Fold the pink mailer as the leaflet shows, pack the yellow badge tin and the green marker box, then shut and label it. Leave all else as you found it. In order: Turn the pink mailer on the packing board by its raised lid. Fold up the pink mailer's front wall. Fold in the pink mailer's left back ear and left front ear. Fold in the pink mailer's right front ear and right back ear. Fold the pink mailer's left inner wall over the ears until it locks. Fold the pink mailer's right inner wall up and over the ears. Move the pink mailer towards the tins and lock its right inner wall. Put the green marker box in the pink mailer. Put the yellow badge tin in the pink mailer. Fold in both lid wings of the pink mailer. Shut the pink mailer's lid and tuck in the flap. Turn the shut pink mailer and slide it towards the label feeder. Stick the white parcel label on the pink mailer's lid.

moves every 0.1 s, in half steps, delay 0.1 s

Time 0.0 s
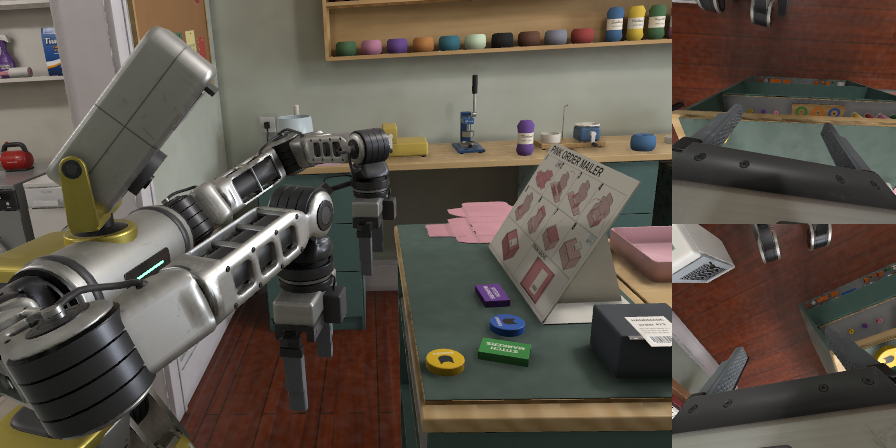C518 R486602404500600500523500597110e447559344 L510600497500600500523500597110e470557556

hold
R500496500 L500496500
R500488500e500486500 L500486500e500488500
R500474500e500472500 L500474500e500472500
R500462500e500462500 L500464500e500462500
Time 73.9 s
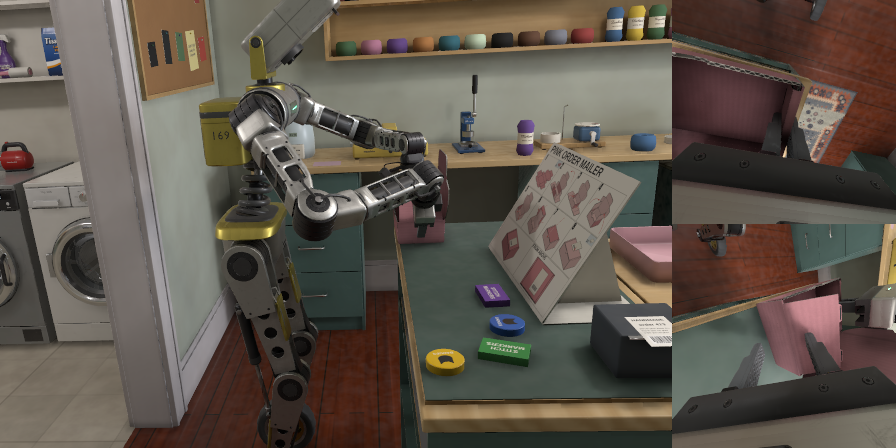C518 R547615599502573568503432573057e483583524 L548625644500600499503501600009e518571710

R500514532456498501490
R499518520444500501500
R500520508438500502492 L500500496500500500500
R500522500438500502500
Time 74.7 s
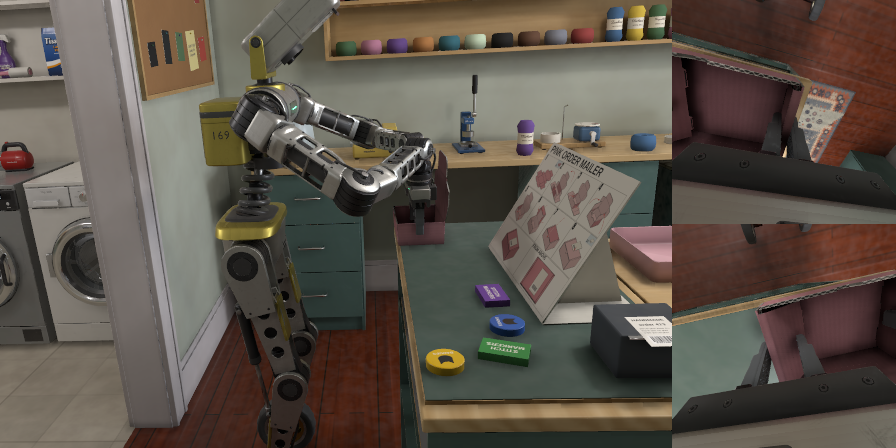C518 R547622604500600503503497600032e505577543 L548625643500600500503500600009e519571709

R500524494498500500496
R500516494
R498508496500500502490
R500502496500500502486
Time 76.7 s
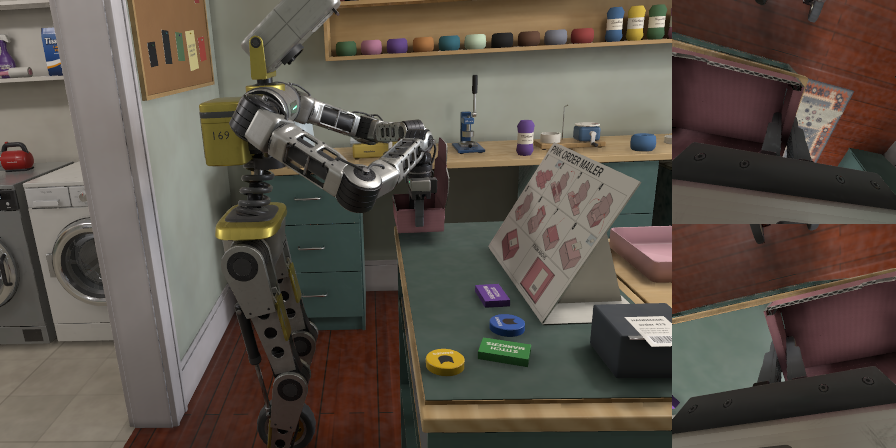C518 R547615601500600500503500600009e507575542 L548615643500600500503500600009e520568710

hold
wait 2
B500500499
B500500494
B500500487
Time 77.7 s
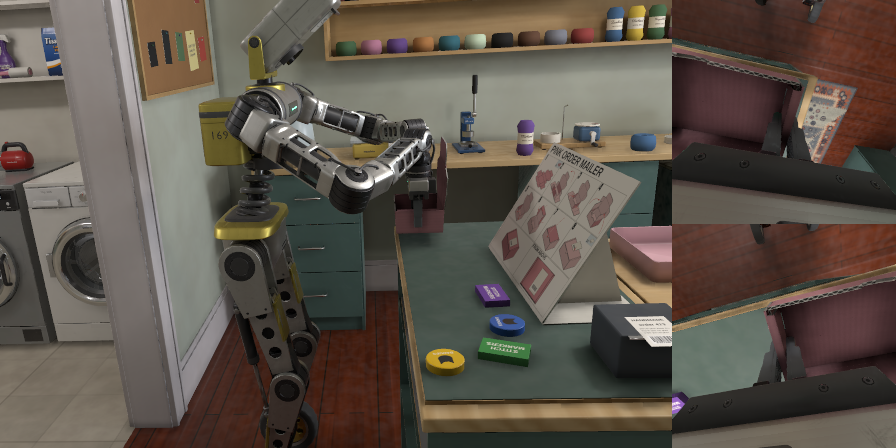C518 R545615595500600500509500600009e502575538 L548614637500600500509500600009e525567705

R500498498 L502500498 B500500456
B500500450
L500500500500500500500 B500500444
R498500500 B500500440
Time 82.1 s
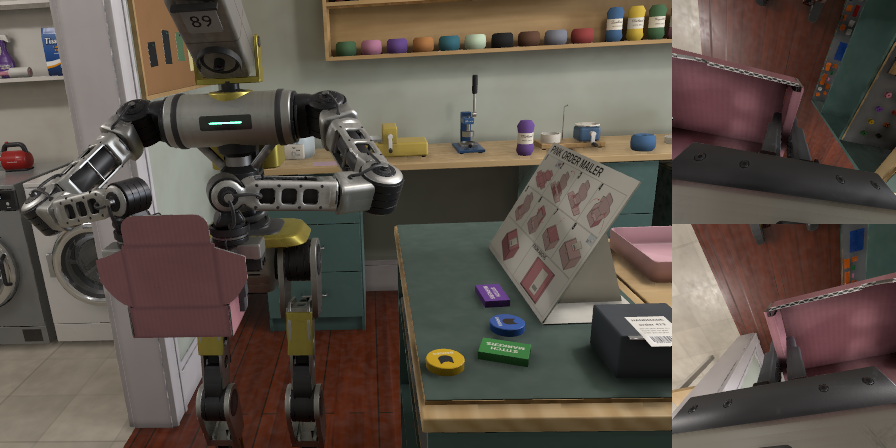C518 R405615482500600500600500494009e347575523 L448614480500600500600500494009e514567506

B569500500
B569500499
B567500499
B565500500
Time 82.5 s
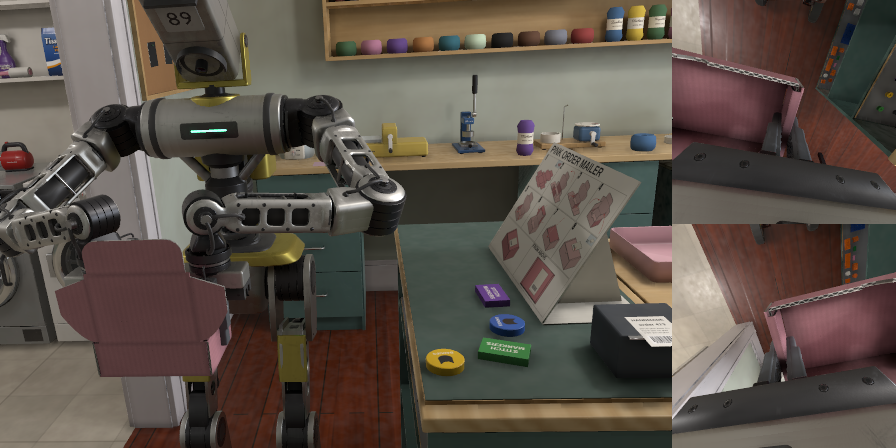C518 R402615451500600500600500494009e345575492 L445614449500600500600500494009e512567475

B562500500
B557500500
B552500500
B546500500
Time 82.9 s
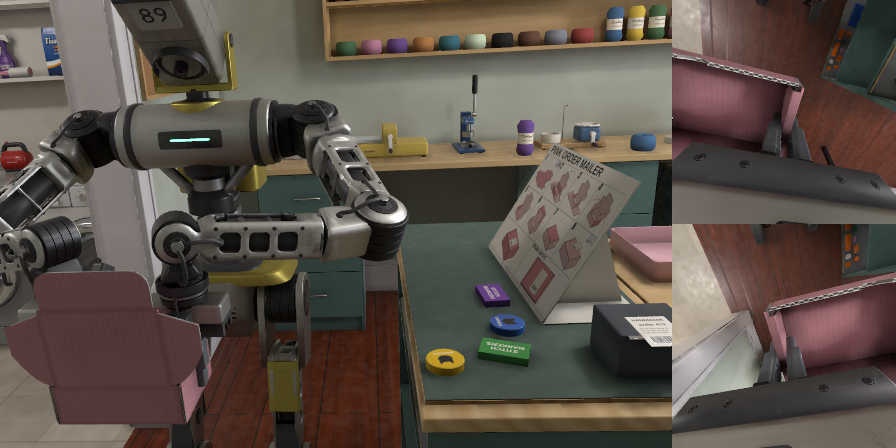C518 R400615424500600501600500494009e342575465 L442615421500600500600500494009e509567447

B539500499
B532500499
B524500500
B516500500
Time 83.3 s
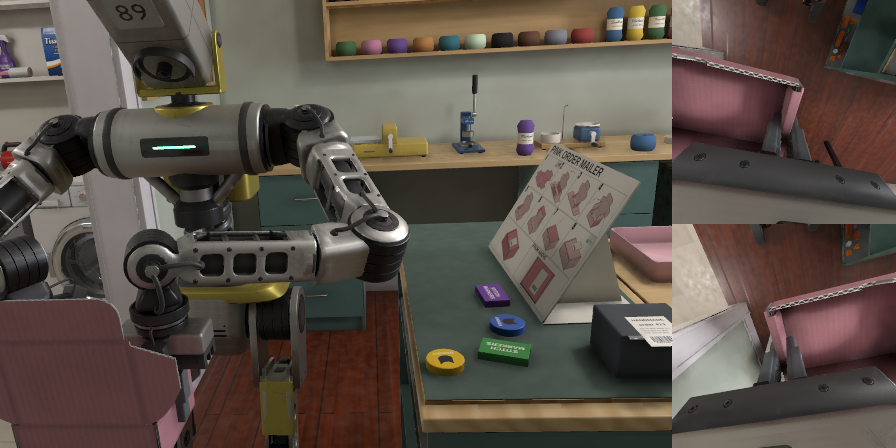C518 R398615406500600501600500494009e341575447 L441615403500600500600500494009e508567429

B508500500
L500500502 B502500502
B499500508
B499500515
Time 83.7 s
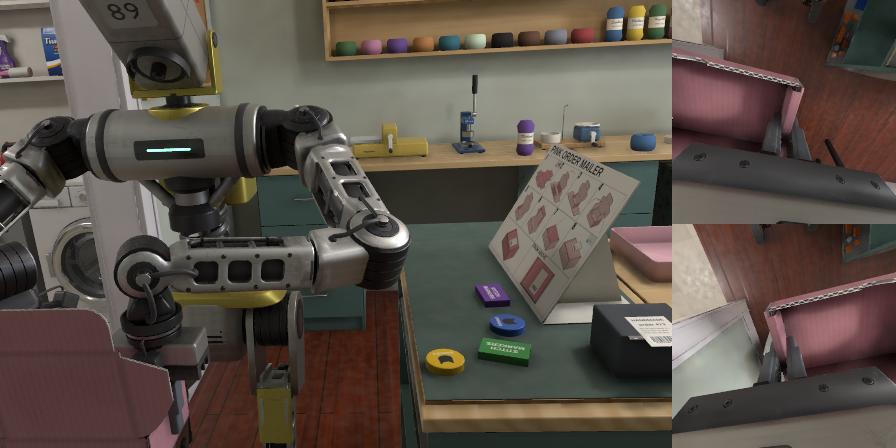C518 R398615401500600500600500494009e341575442 L441615399500600500600500494009e508567425

B500500521
L502500500 B501500528
R502498500 L502500500 B501500534
B500500540
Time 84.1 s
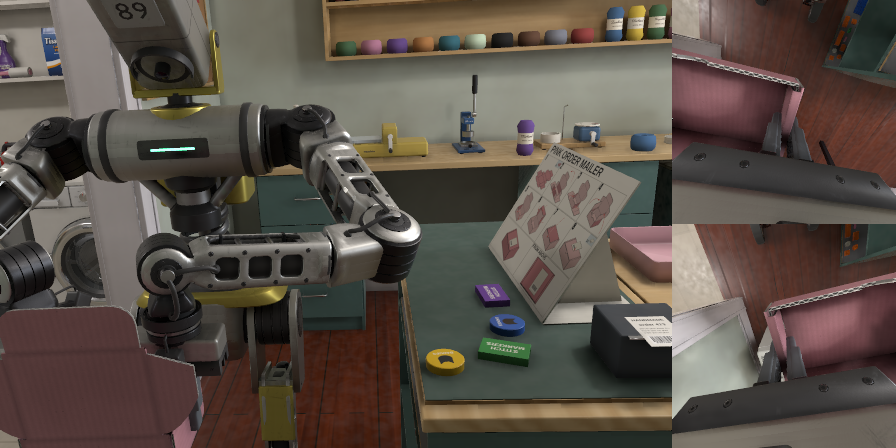C518 R405615400500600500600500500009e345575437 L447615400500600500600500500009e513567430

B500500546
R502500500 B500500552
B500500558
L502500500 B500500562
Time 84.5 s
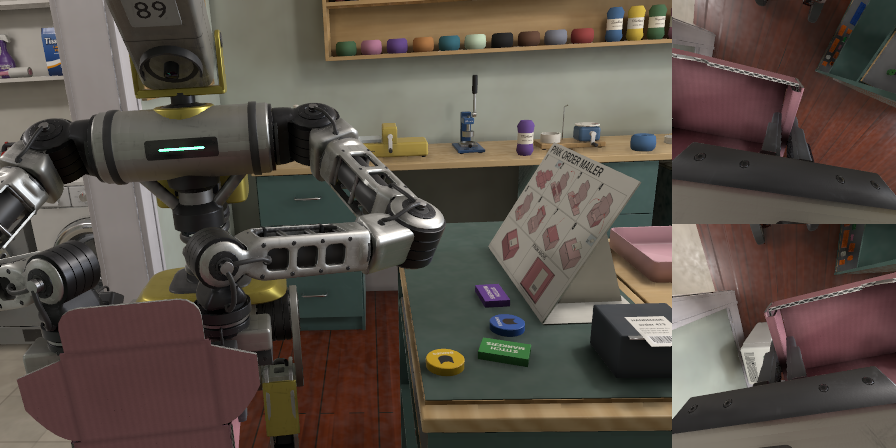C518 R420615397500600500599500514009e356575426 L462614403500600500599500514009e523567443

B500500566
B500500570
B500500574
L500500500500498500500 B500500576
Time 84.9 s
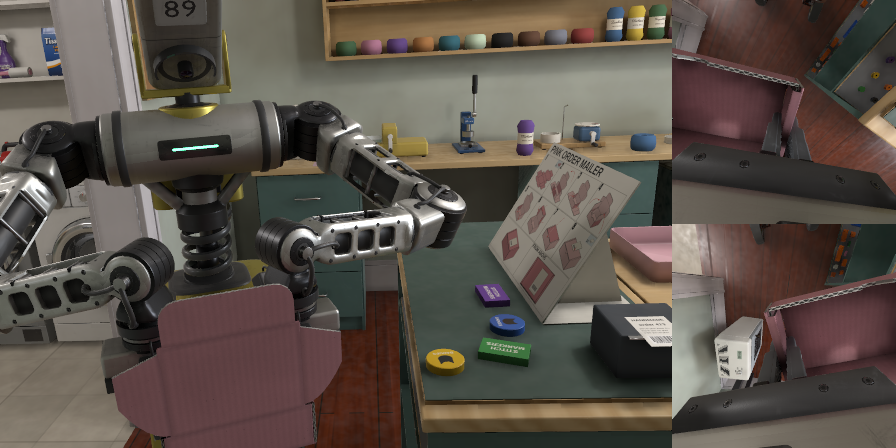C518 R443615398500600500594500534009e374575413 L483615412500600500594500534009e534567463

B500500579
B500500581
B500500582
B500500582
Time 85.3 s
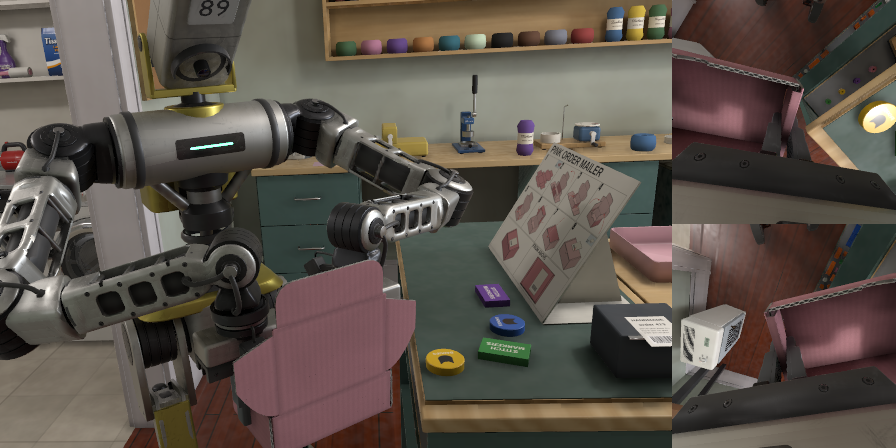C518 R469615404500600500583500556009e398575402 L504615428500600500583500556009e542567489

B500500583
B500500582
B500500581
B500500580
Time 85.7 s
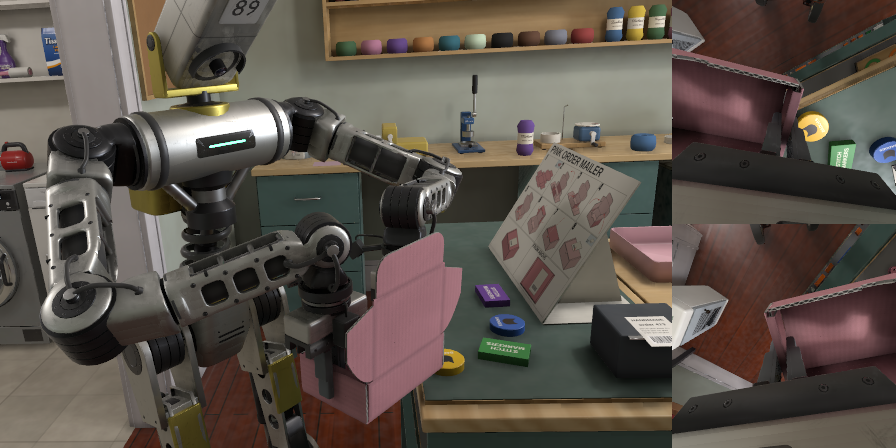C518 R494615417500600500566500575009e426575397 L522615449500600500566500575009e543567518

B500500578
B500500575
B500500571
B500500568
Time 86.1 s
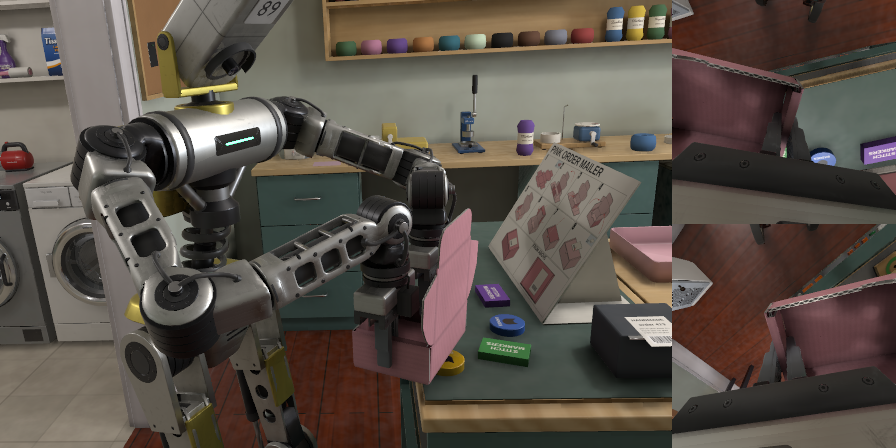C518 R514615435500600500546500589009e453575399 L533615473500600500546500589009e537567545

B500500564
B500500559
B500500554
B500500549
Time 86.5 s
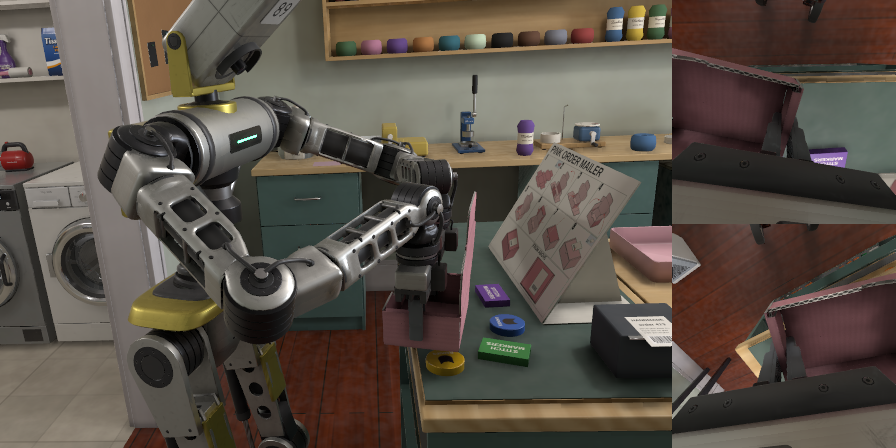C518 R526615453500600500528500596009e474575406 L538615494500600500527500596009e527567565

B500500543
B500500537
L500500498 B500500531
R500500498 B500500524
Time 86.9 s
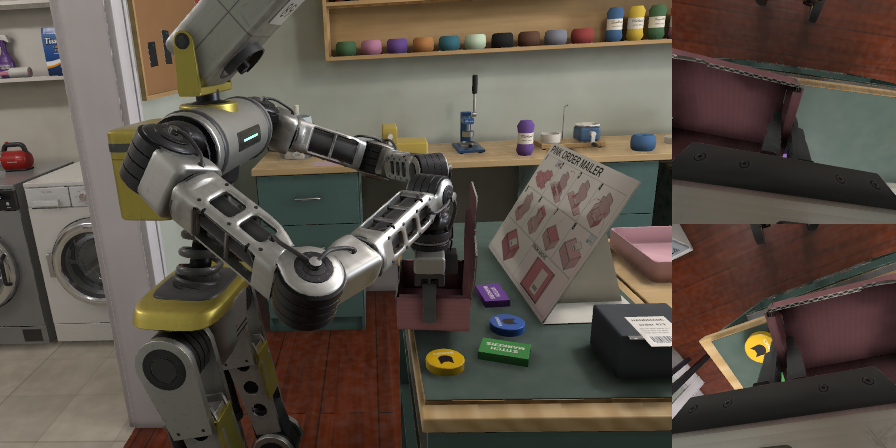C518 R533615467500600500514500599009e487575413 L539615509500600500514500599009e518567578

B500500517
R500498498 L500500498500500500500 B500500511
hold
hold
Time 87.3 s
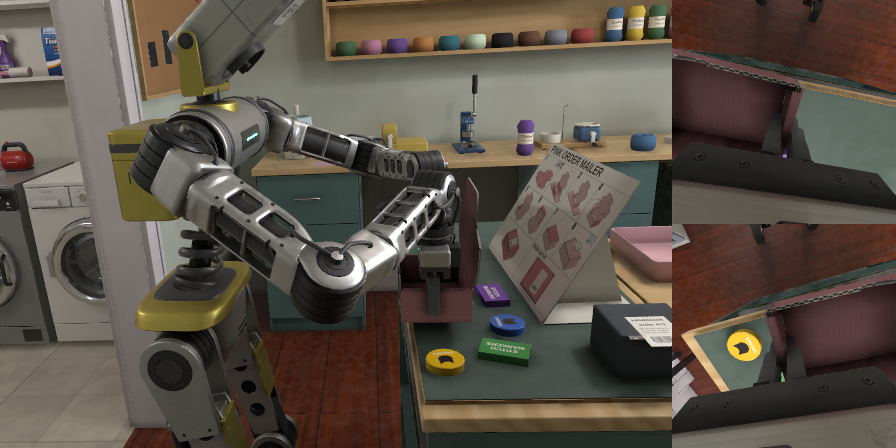C518 R535615473500600500508500600009e492575416 L538615515500600500508500600009e514567583

R500500500
hold
hold
R510504521 L508504521
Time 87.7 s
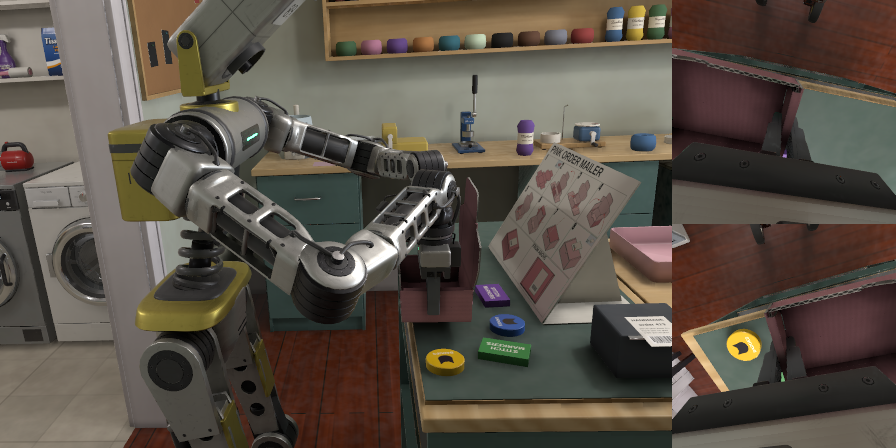C518 R535615473500600500508500600009e492575416 L538614515500600500508500600009e514567583

R519508540500498500500 L517510540500498500500
R521514546500496500500 L517516546
R519522542 L515522543502496500500
R516532532 L512532533
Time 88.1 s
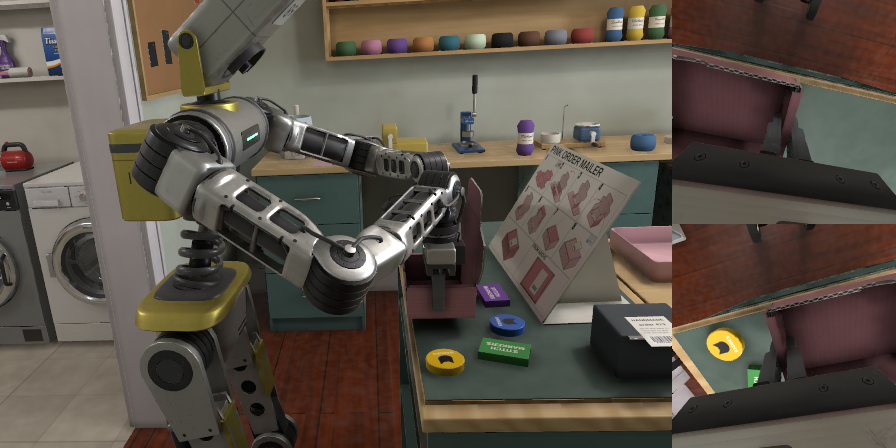C518 R539617481499600500507500600009e496575423 L541617523500600499507501600009e512567588

R511538525 L511538525
R506532515 L506532515
R503520506 L501520506
L500510500
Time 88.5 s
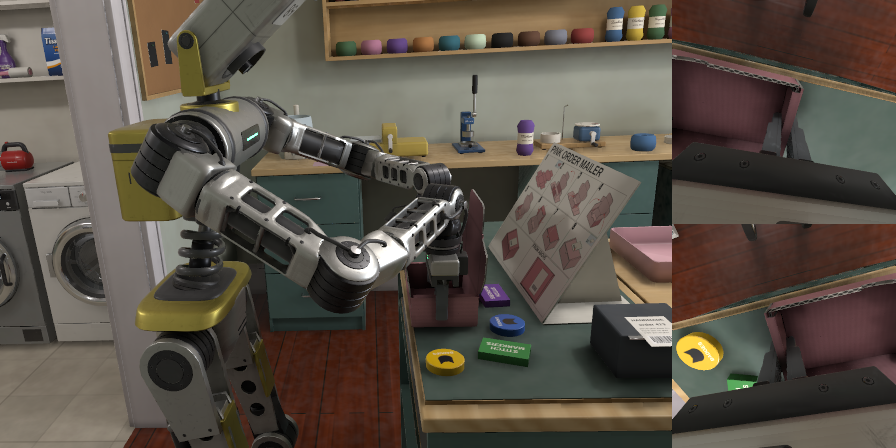C518 R541624485499600500506500600009e497577429 L543624528500600500506500600009e509570591

R500502498500500500500
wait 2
R500506500
R502510500
R502516500
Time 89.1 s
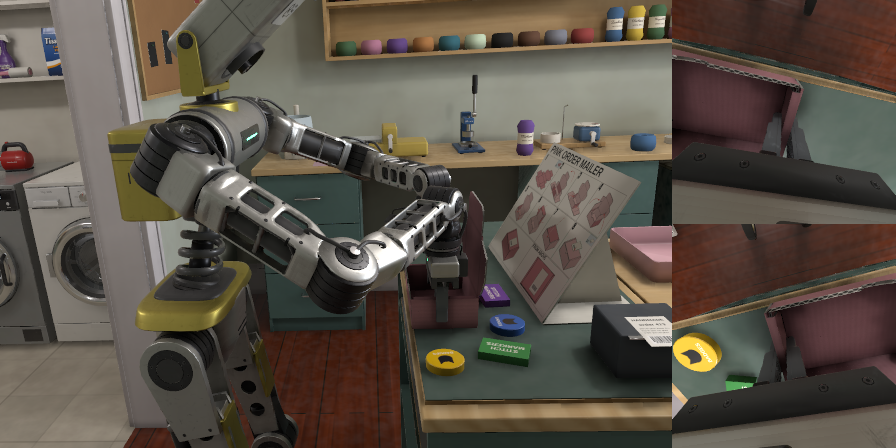C518 R541625485500600500506500600009e496578429 L543625528500600500506500600009e509570591

R502522500500500500500
R504528500
R504534500
R504540500
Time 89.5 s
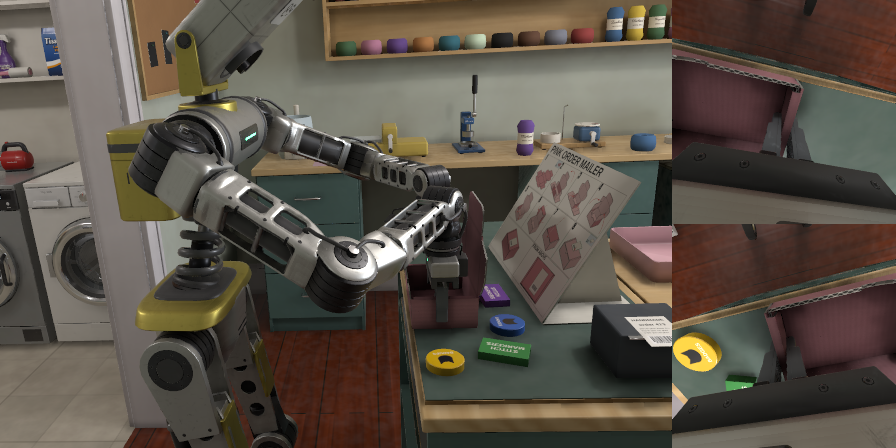C518 R541625485500600500506500600009e496577429 L543625528500600500506500600009e509570591

R504544502
R504546502
R504546502
hold
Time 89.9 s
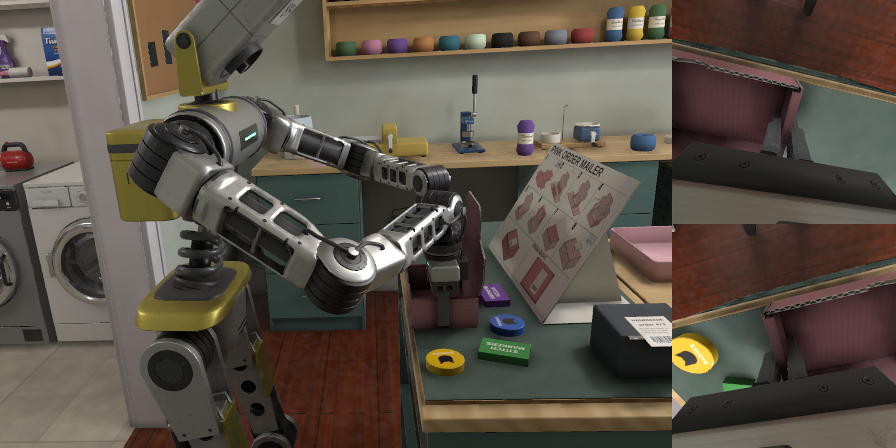C518 R541627485501600499506500600010e496578429 L543625528500600500506499600009e509570591

R500536502500500502514
R500530502
R500518502
R502502504
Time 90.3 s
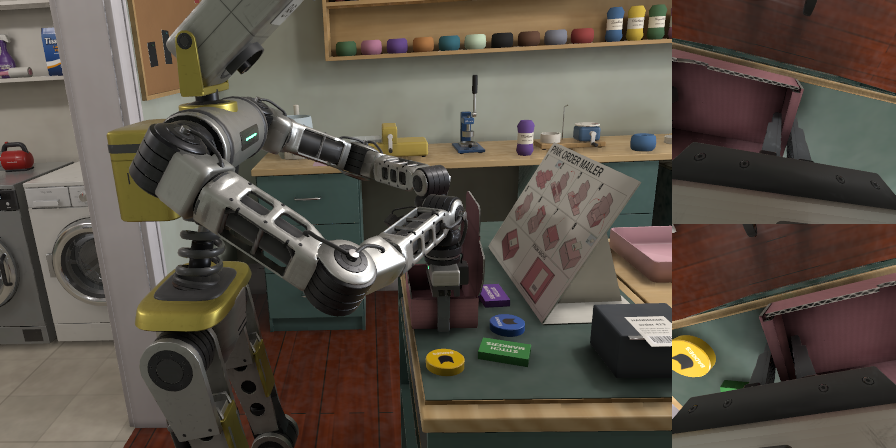C518 R541629485500600499506501600023e496579430 L543625528500600500506499600009e509570591

R502492504
R502466504502500500500
R500438502
R500428500
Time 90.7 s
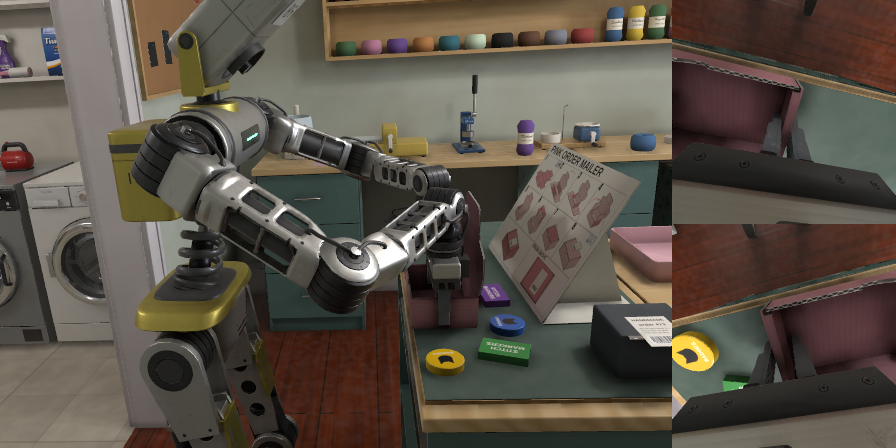C518 R541624486500600500506500600024e497578430 L543625528500600500506500600009e509570591

R500432500498500500500e521458494 L500502500500500500515
R498456502488500501500e529448505
R498482504478500500500e529454523
R498496504482500500500
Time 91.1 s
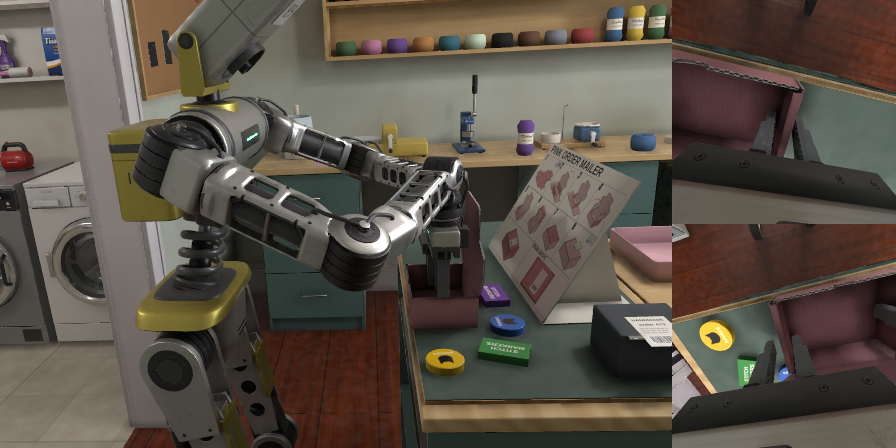C518 R541612486500600494506506600024e501569429 L543625528500600500506500600024e509570591

R498498502494500501500
hold
R500502500500500500492
hold
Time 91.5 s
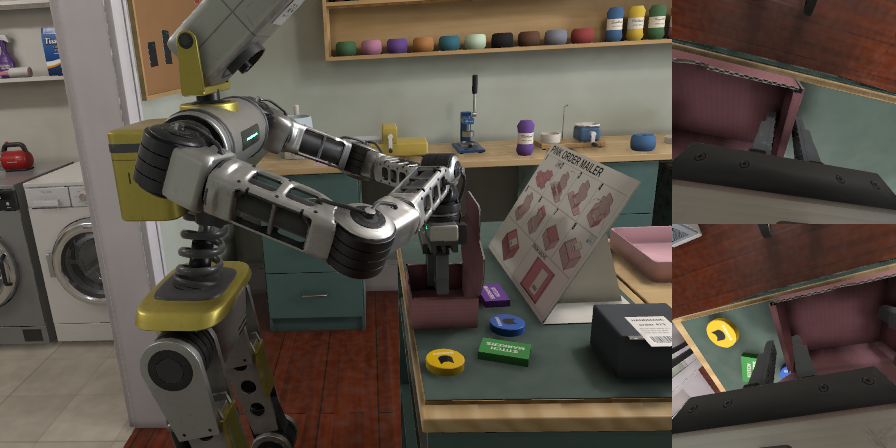C518 R541611486500599489506511599021e503566432 L543625528500600500506500600024e509570591

R500502500500500500494
hold
R500500500500500500497
hold
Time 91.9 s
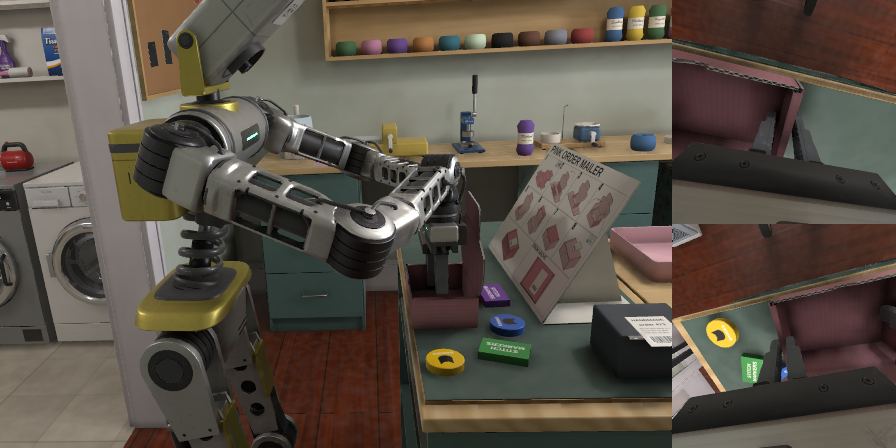C518 R541612486500599488506512599002e503566432 L543625528500600500506500600024e509570591

R500500500500500500497 L500496500
R500508500 L502474500
R500516500 L504450502
R500518500 L504440502
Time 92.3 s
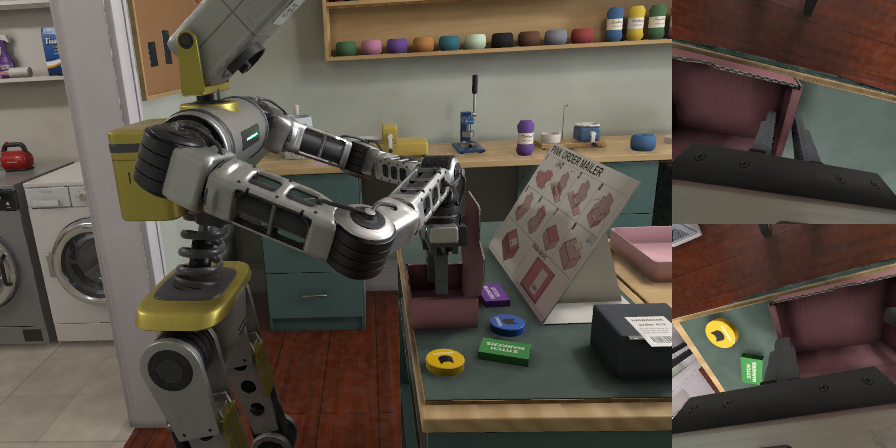C518 R541613486500599488506512599000e503567432 L543621528500600500506500600024e510569591

R500516500 L502444502
R500516500 L502466500
R500520500 L502490500
R500528498500500502500
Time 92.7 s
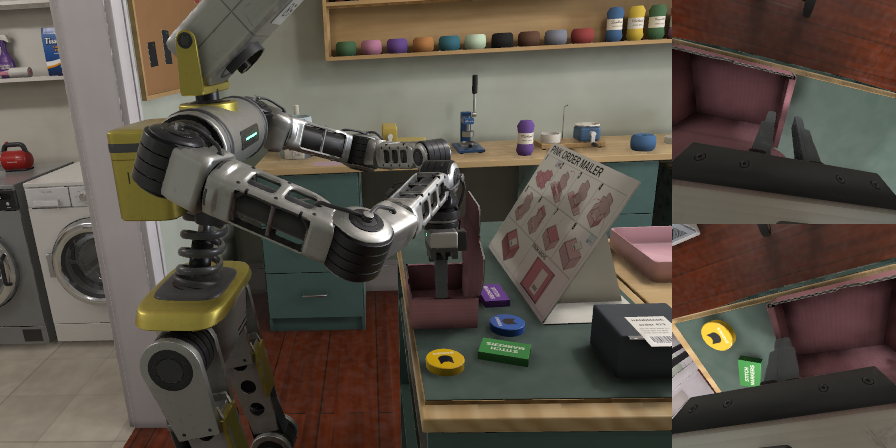C518 R541615486500599488506512599000e503568432 L544611528501600500506500600024e511565592

R500532498 L502502500
R500532498
hold
hold
hold
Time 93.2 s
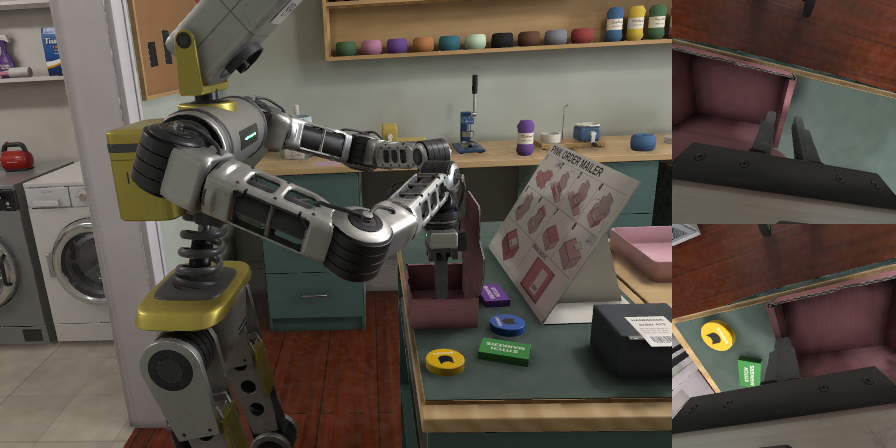C518 R541615487500599488506512599000e503568433 L543611528501600500506500600024e511565592

hold
hold
L506502499
L508502499
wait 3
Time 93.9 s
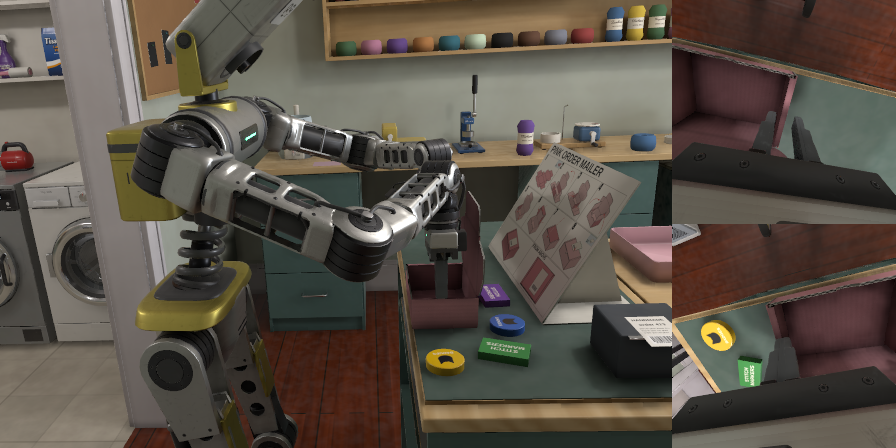C518 R541615487500599488506512599000e503568433 L544611528501600500506500600024e512565591

R500484484530500499500 L507468511480518498506
R500444466556502496540 L512438521461538492519
R512438426558510481540 L519440526464558484500
R526468390549520470540 L527460529473576475500
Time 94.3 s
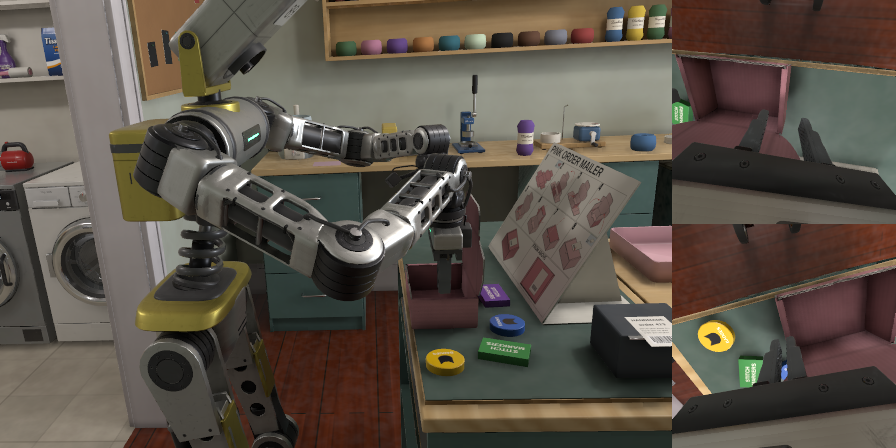C518 R542607481503599514507486599024e498569422 L546603531503598482525517595043e508563599

R542494371542528475539e397506385 L538472532477582470500e469482548
R551504378531532489500 L540474532476582468500
R558512425499530512500 L536474532477582470500
R562524477469524532500 L534478530479578472500
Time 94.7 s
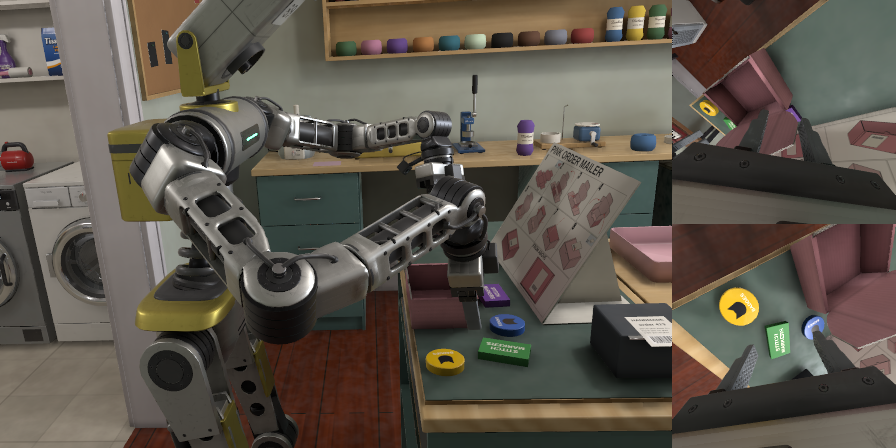C518 R551606455521591536525460588078e479571398 L554596538507592461579519558043e501560609

R556534518450514536500 L534480531481570472500
R542544534445508530500 L529482525483564474500
R525548527464504516500 L522484520486554479500
R512550515 L518488514488542485500
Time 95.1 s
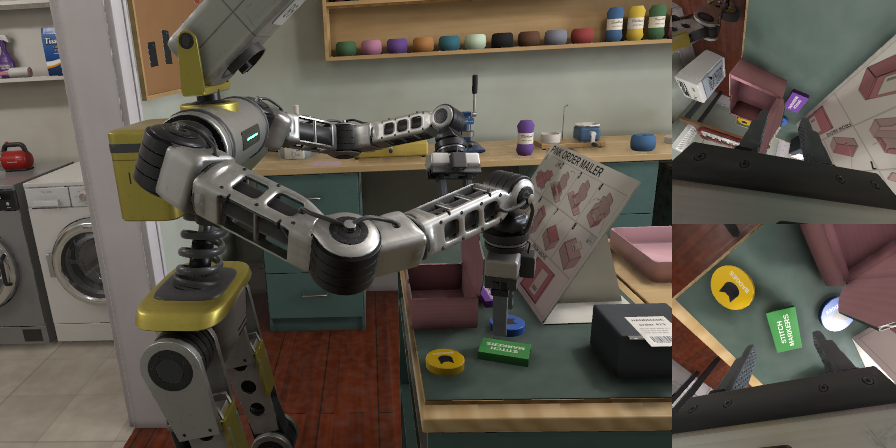C518 R562614459501600503539497592078e498566418 L560591544499584446599507509043e500560611

R504536504496500500500 L509492507493524491500
R502514502 L502496502
L500500500500502498500
hold
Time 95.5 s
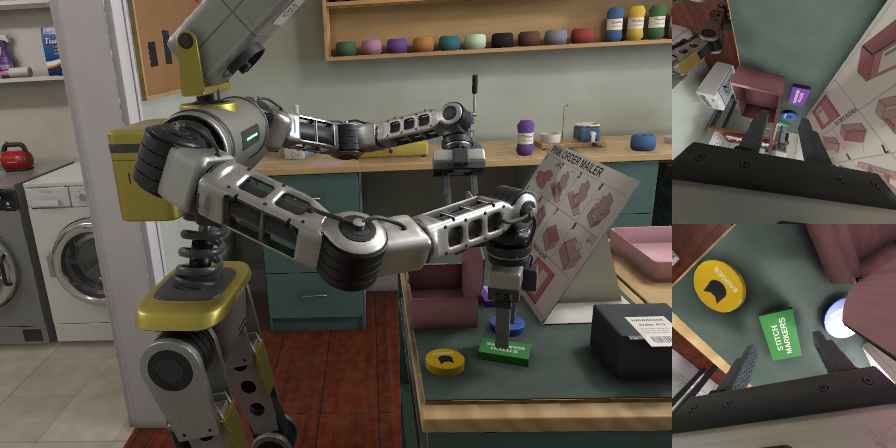C518 R563620459500600500539500592078e500567424 L562590545495582442600501494043e502560609

hold
L500500500
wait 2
L498500500
hold
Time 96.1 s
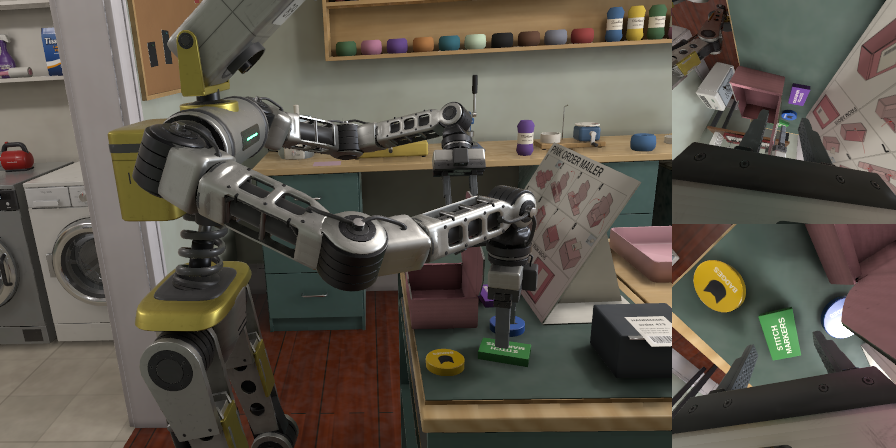C518 R563620459500600500539500592078e500567424 L562590545495582443600501494043e502560609

L498500500
hold
hold
R500524498500500500497
R499546494
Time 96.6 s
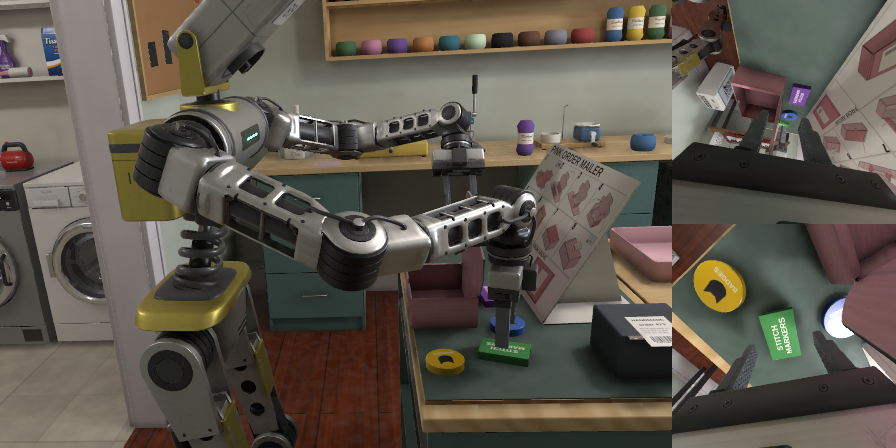C518 R563620459500600500539500592078e500567424 L562590545496582443600501494043e501560609

R500544496500500500497
R502526500
R500512502500500500497
R500504500
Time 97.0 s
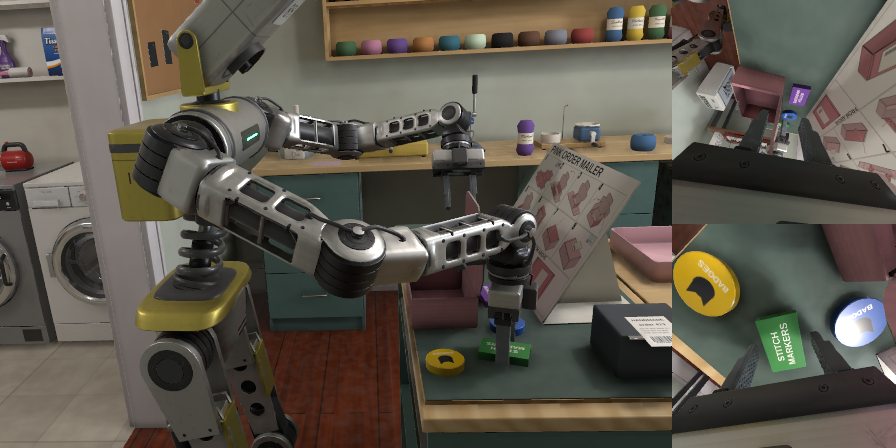C518 R563628459500600500539500592072e499570425 L562590545496582443600501494043e501560609

R500500500500500500497
R500500500
R500500500500500500497
hold
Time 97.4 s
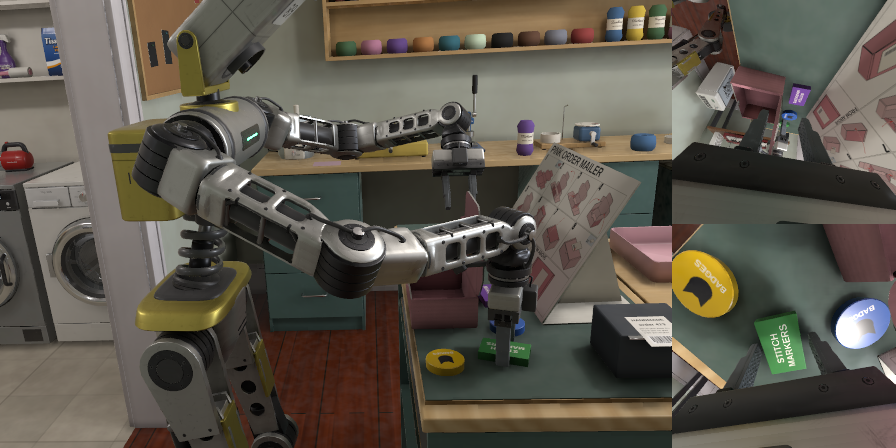C518 R563629459500600500539500592066e499570425 L562590545496582443600501494043e501560609

R500500500500500500497
hold
R500500500500500500497
hold
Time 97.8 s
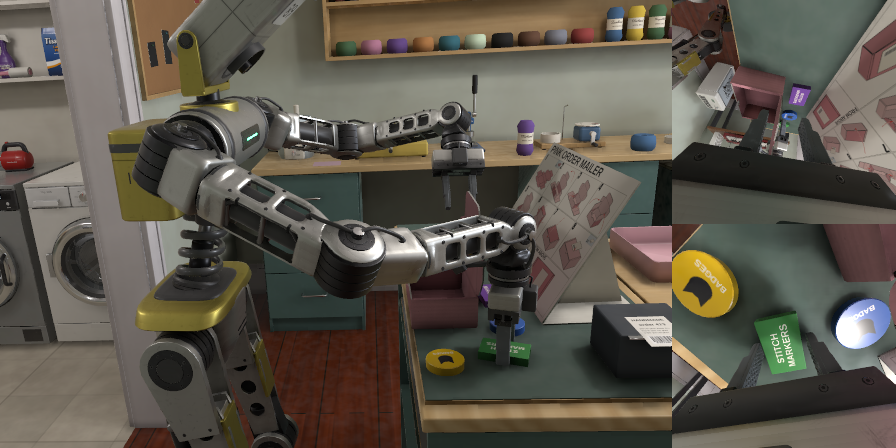C518 R563629459500600500539500592060e499570425 L562590545496582443600501494043e501560609

R500500500500500500497
hold
R500500500500500500497
hold
